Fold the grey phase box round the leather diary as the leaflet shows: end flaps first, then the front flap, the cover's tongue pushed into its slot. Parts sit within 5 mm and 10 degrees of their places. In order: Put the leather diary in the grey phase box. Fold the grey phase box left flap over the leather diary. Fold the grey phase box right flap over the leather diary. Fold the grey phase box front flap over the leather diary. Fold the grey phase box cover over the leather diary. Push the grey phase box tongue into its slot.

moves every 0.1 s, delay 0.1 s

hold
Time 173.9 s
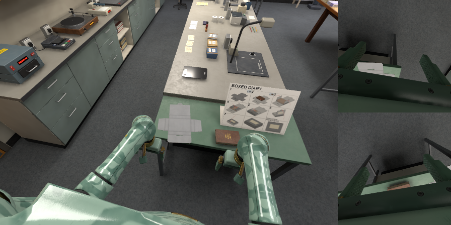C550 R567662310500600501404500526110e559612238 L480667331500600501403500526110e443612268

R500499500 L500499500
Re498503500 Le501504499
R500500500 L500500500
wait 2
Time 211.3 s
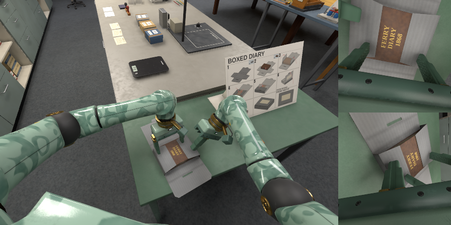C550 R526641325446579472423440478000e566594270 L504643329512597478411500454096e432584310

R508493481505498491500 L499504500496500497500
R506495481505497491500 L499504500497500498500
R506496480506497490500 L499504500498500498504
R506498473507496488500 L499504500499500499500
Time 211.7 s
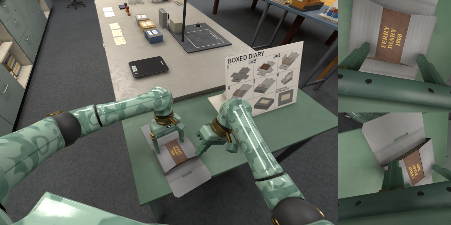C550 R529638317458588477417453471000e571600261 L504643329516594471411500454096e432584310

R505501465509496485500e523509476
R502505460510495484500e520509474
R500507461509495484500e518507477
R500509470508496486500e515502486 L499505500
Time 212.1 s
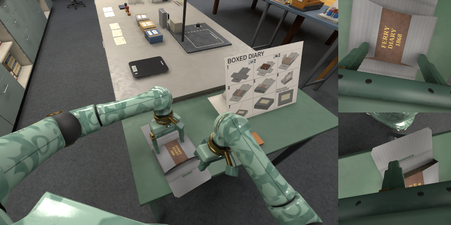C550 R530639302478597488411475461000e579605251 L504643329516594470411500454100e432584310

R501509479507496488500 L499506500
R501509484506496489500
R501509485506497490500 L499507500
R499513486504498493500
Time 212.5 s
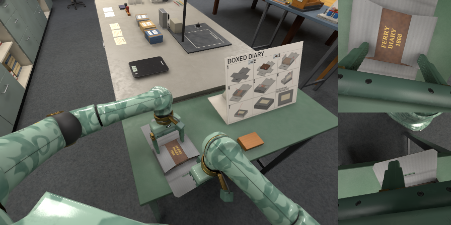C550 R531642294496600498411495455000e583606246 L504643329516594470411500454100e433584310

R498518488
R499519493
R500515498
R500510500
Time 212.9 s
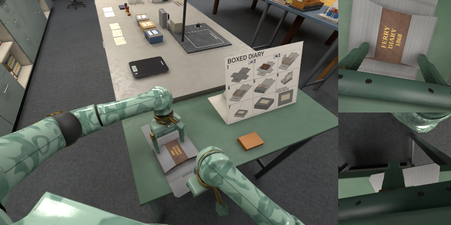C550 R530649290500600500411500454000e582608241 L504643329516594470411500454100e433584310

R500506500
hold
hold
hold
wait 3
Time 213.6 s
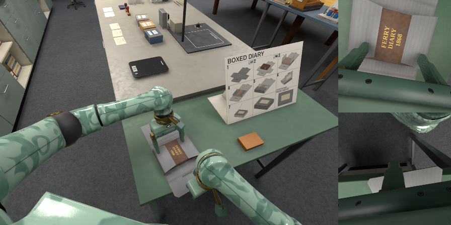C550 R530651289500600500411500454000e582608240 L504643329516594470411500454100e433584310

R500499502
hold
R500500501
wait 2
R498502503
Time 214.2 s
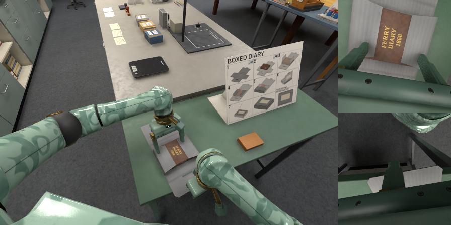C550 R530651290500600500411500454000e582608240 L504643329516594470411500454100e433584310

R496503505500501500500
R495503505
R497500504
R498494503
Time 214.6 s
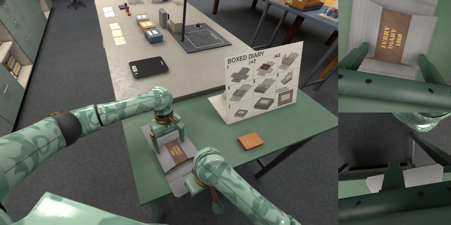C550 R529652291500600500411500454000e581608241 L504643329516594470411500454100e433584310

R497488504
R496483506502500501500
R495481508505500503500
R494482511510500505500 L499507499
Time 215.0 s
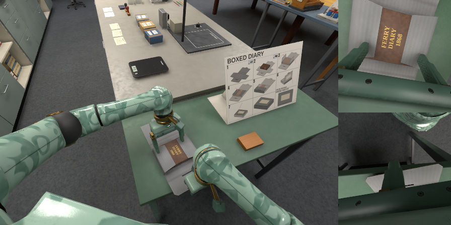C550 R528647292500600501411501454000e580608243 L504643329516594470411500454100e433584310

R492484514515500508540
R490489515517500509540
R488494516518500510540
R487495514518500510540
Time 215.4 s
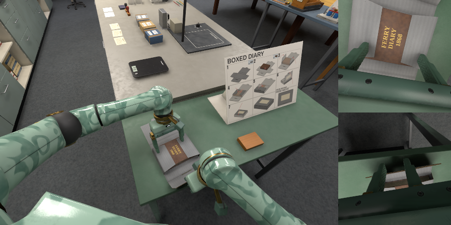C550 R525642296490597521411500454044e583608240 L504643330516594470411500454100e433584310

R488493512518500509540
R488492513518500509516
R488491516517500509500
R488492521512500507500
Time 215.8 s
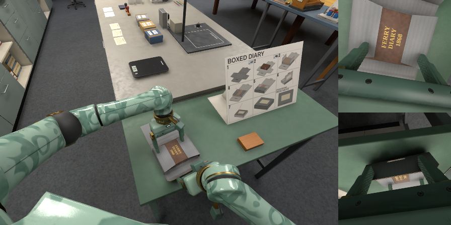C550 R521639302478587544411501454090e588608235 L504643330516594470411500454100e433584310

R487494525506500504500
R486499528502500501500
R486505527
R490508520
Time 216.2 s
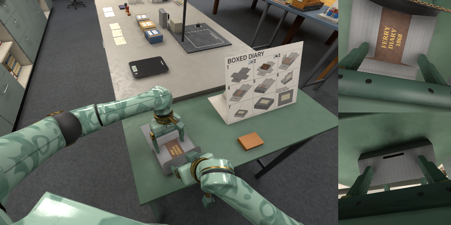C550 R515637312474582551411500454090e586608238 L504643330516594470411500454100e433584310

R495510511
R498509505
R500507502
R500508501
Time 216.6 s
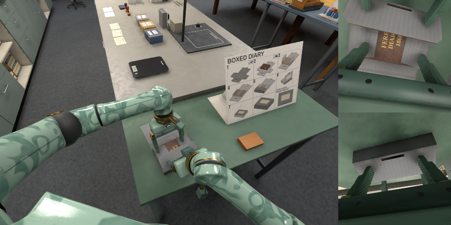C550 R513640316473582551411500454089e582608243 L504643330515594471411500454100e433584310

R501510501
R501508500
hold
hold
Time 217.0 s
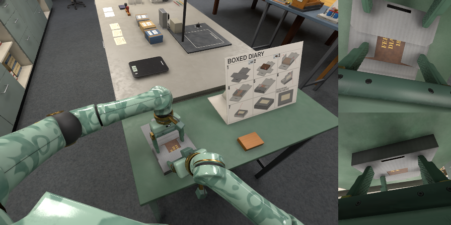C550 R513642317473581552411500454090e582608242 L504643330515594470411500454100e433584310

L499504498
L499500500
L496496507
L491492517501500500460
L485492532505500502460
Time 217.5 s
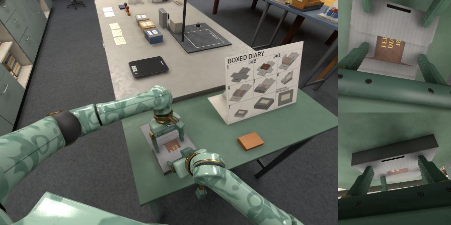C550 R512641316473581551411500454090e582608242 L503642330516594470411500454100e432584310

L481495544510500505460
L477499551511500506460
L476500553511500505460
L477501552511500505480
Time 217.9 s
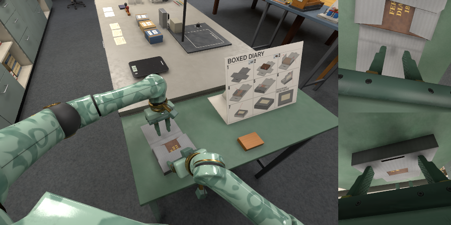C550 R513641316473581551411500454090e582608242 L496640347510597480411500454020e433579314

L477503551511500505500
L479508545511500506500
L481513538511500506500
L487516526508500504500
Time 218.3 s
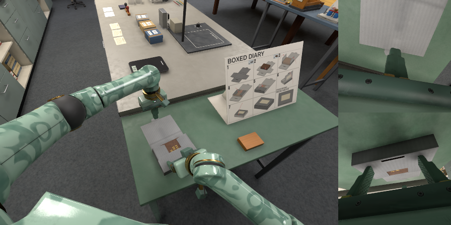C550 R513641316473581551411500454090e582608242 L486642367503600494411500454000e438576316

L492518516
L497517507
L500514502
L500510500
